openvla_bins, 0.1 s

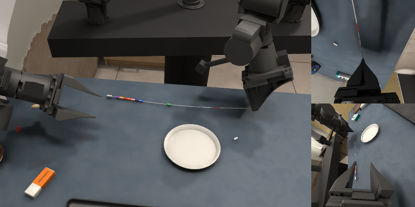R -129 4 625, 86 25 45, -28 96 1, 42. L 228 7 700, 37 84 39, 24 -50 83, 0. Camera 525, 1 -72 -70

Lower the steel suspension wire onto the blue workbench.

128 128 128 128 128 128 142 130 129 128 130 127 128 0
